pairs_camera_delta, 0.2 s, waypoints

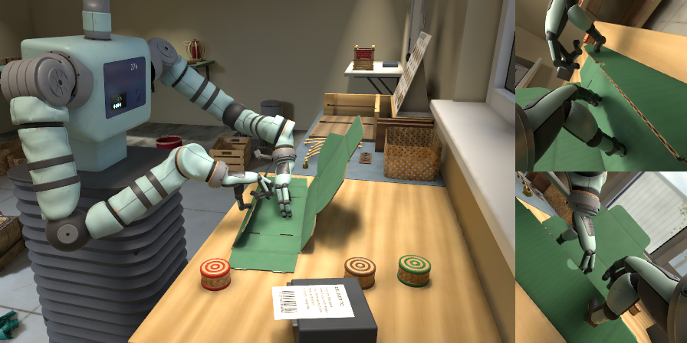R 8 79 997, 45 83 32, 89 -43 -14, 25, tips 14 12 91, 14 63 92, 5 37 62. L 78 90 1081, 23 93 30, 13 -34 93, 81, tips 12 8 103, 19 -87 105, 4 -85 105. Base. Camera 1279, -2 -94 -35

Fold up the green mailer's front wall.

R: position x=-34 y=-9 z=+0 rotation rx=-0.4 ry=-9.2 rz=+1.2 thumb thumb_x=-1 thumb_y=+0 thumb_z=+0 index index_x=+0 index_y=+0 index_z=+0 middle middle_x=+0 middle_y=+0 middle_z=+0 | L: position x=+1 y=+10 z=+6 rotation rx=+0.5 ry=-0.2 rz=+0.1 grip=-14 thumb thumb_x=+7 thumb_y=-6 thumb_z=+1 index index_x=+1 index_y=+9 index_z=+2 middle middle_x=-1 middle_y=+0 middle_z=+0 | base forward=+0 left=+0 turn_left=+0.0
